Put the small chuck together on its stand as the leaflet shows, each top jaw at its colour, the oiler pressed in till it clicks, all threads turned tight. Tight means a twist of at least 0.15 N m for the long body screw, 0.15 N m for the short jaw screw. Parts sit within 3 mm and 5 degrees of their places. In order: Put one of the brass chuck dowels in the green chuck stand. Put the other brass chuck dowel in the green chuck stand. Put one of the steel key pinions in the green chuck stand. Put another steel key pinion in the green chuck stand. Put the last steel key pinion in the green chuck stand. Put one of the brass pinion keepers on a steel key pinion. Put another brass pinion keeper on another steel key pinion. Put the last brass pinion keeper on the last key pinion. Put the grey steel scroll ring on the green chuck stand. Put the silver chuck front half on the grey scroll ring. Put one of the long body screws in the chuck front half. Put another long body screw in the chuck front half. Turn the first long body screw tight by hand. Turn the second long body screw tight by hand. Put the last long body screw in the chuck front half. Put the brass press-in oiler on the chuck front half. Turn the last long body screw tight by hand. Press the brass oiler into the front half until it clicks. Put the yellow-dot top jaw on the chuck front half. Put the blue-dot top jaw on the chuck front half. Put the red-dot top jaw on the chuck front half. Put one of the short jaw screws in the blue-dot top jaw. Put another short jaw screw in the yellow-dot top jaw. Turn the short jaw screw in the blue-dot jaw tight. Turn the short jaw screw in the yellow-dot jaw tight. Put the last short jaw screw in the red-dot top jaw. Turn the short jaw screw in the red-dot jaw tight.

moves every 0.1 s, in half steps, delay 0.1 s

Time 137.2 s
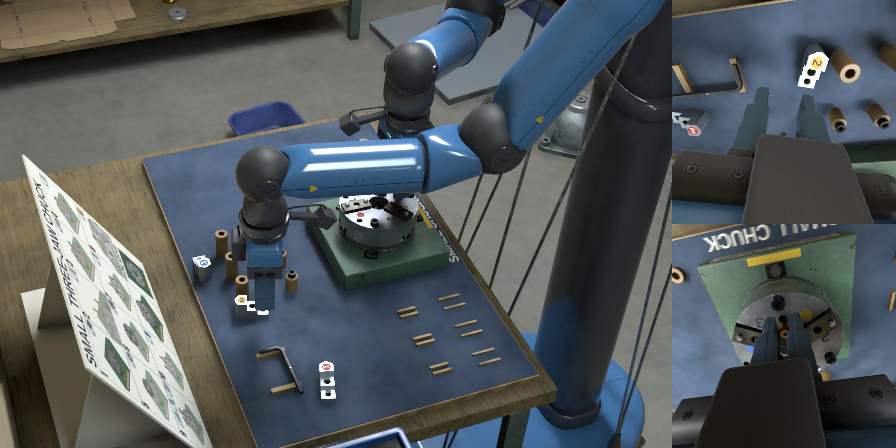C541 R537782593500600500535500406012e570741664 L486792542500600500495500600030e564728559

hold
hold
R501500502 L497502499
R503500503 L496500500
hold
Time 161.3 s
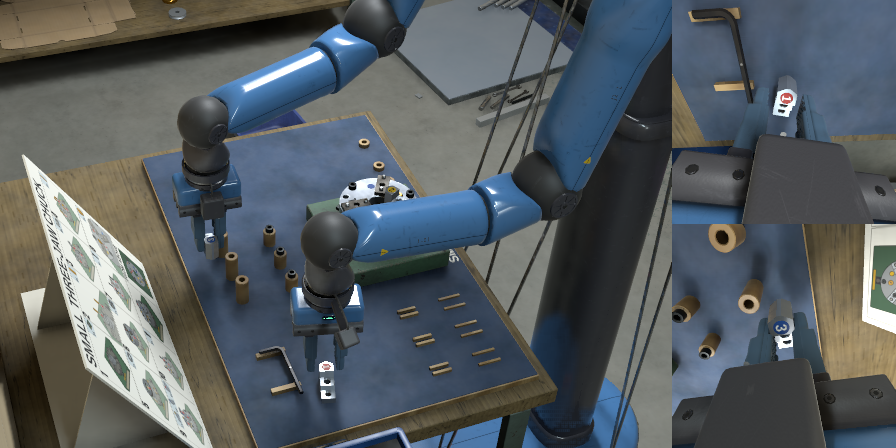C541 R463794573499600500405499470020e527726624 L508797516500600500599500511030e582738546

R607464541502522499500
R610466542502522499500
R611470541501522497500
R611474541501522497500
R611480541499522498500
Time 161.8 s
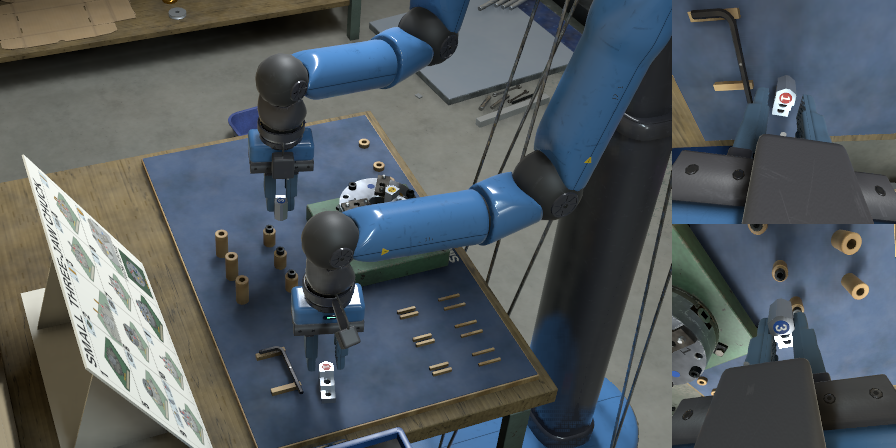C541 R493782585499600500400499490020e550738640 L508797516500600500599500511030e582738546

R612484543499522498500
R608488543501520497500
R602494539502520499500
R583502532500516500500
R555506522499512498500
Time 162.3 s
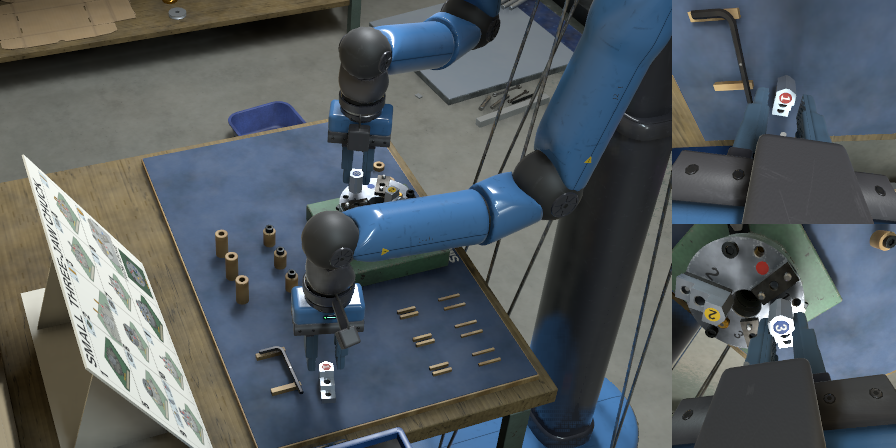C541 R523778597499600500401499511020e568741659 L508797516500600500599500511030e582738546

R529504512
R510502502
hold
R502500499
hold
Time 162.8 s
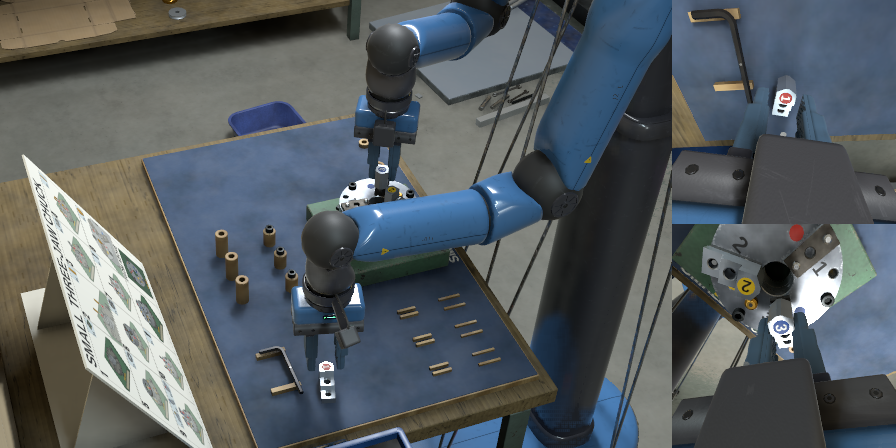C541 R531779600500600500401500516020e572740665 L508797516500600500599500511030e582738546

R501500502 L501504502
R501504502500502500500 L503512503
R501506502 L503520503
R500508500 L501526502
R500508500 L500526500
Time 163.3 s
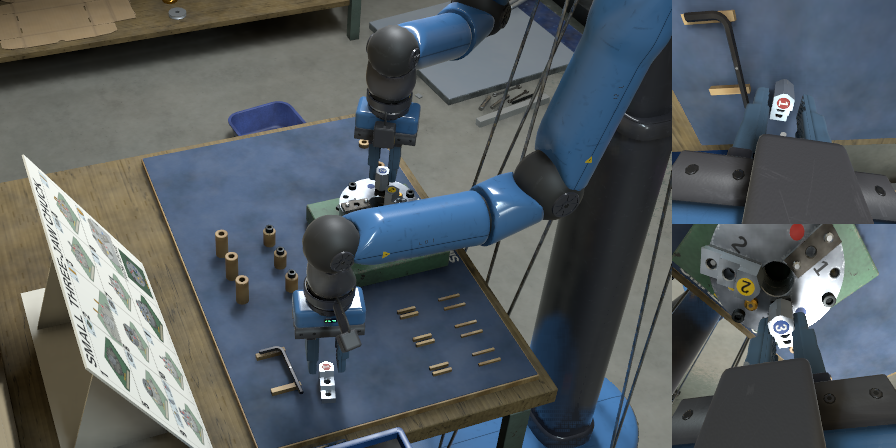C541 R531779600500600500401500517020e572740666 L509799516500600500599500511030e583738547

R502508499 L499520498
R500506500 L500514500
R500502500 L500508500
L501504502
L500502500
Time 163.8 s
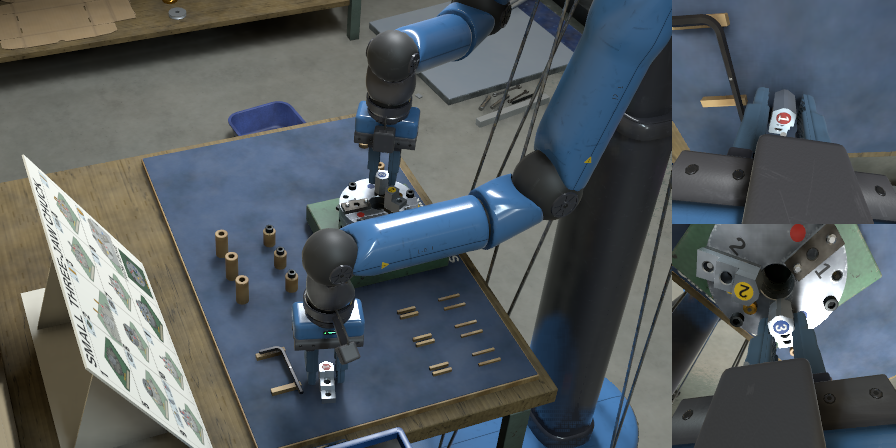C541 R531781600500600500401500517020e572740666 L509805516500600500599500511030e582738546

hold
hold
hold
R500502500500500500510 L500498500502500499470
R500502500500500500508
hold
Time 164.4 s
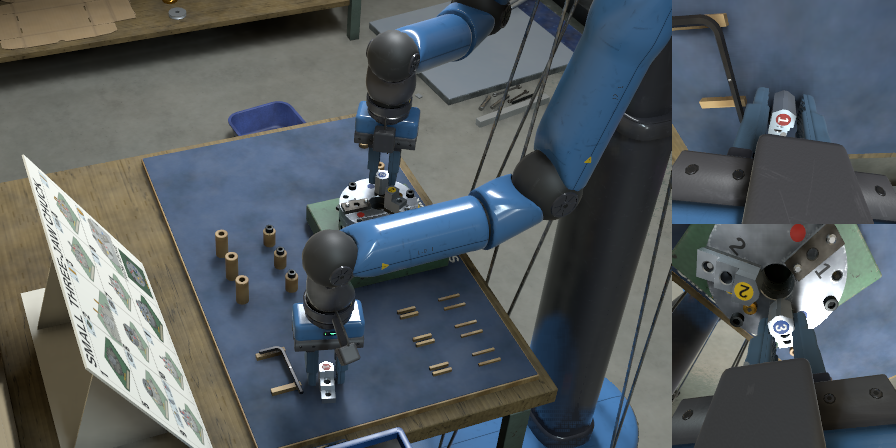C541 R531781600500600500401500517020e572740666 L509805516500600500599500511030e582738546

hold
hold
hold
R500484500
R500454500498500501500
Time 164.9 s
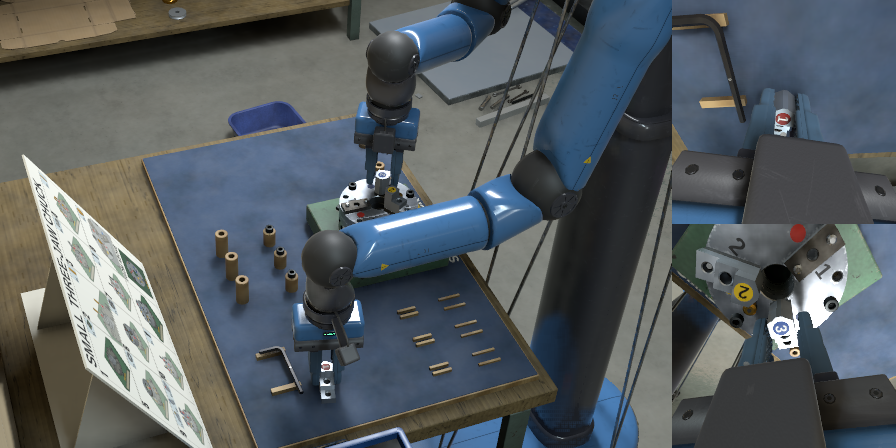C541 R531782600500600500401500517028e572740666 L509805516500600500599500511020e582738546

R497452499496500502500 L501486508500502500500
R492476501 L503458518500508500500
R475494508 L509438542500522500500
R451500517 L516434572500538500500
R427502523 L521436595500550500500
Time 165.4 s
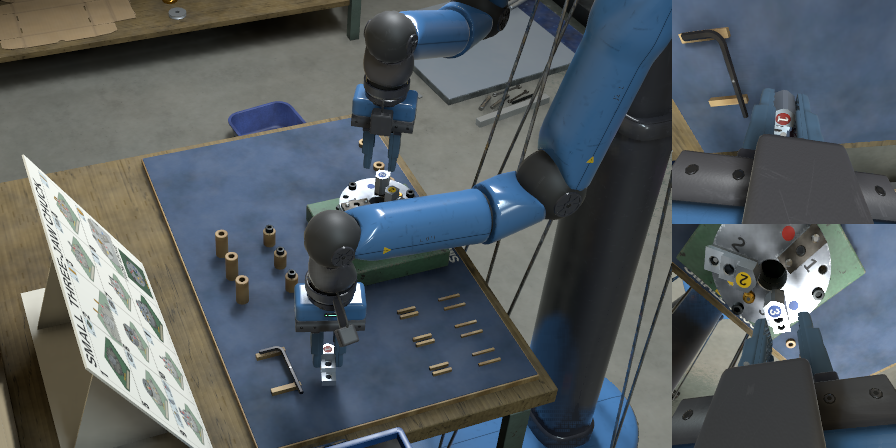C541 R528774600499600499401500517028e571740664 L510797521500600500600500503020e585739548

R406506530503500501500 L522438608500556500500
R394518532 L525448613502560499500
R390534532502500499500 L525462613502560499500
R392542531 L525474613502560499500
R400546530 L526478615502560499500
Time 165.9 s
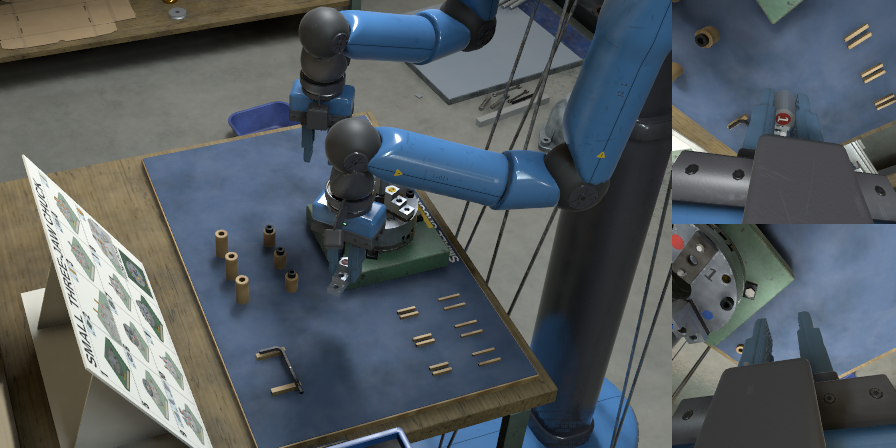C541 R503778608501600499401501517028e564741654 L516782550500600500588500452020e594740555

R420550526 L526478615502560499500
R447552518 L526478615502560499500
R472542510 L523478603500554500500
R490520502 L518478583501544502500
L511492556503530501500
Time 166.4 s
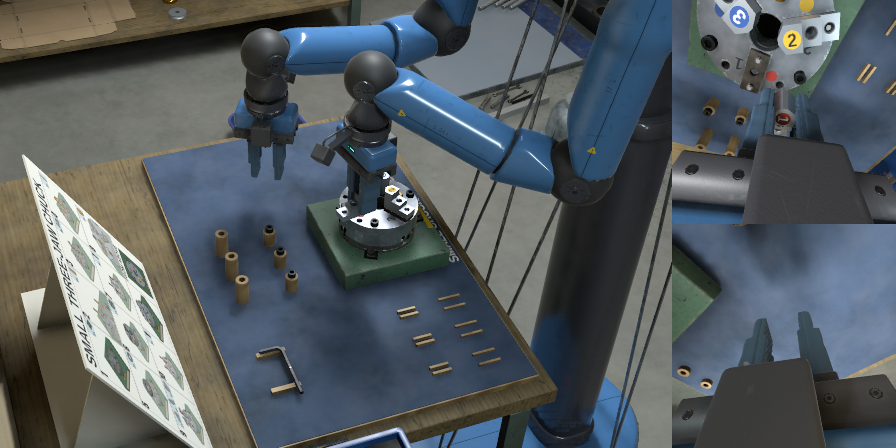C541 R484791614501600500401501517028e554740650 L522776581500600499549499413020e595741558

L506520528502516499500
L501528508501506497500
R500500500 L501516502
hold
hold
